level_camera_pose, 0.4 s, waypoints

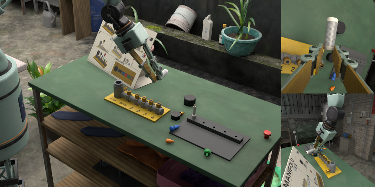R 73 823 1518, 55 82 -15, 75 -56 -36, 25. Base. Camera 976, 0 52 86, 100 -1 0
R518706629555582485575444464025 B500500500

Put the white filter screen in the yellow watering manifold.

R502701635564572473576435507000
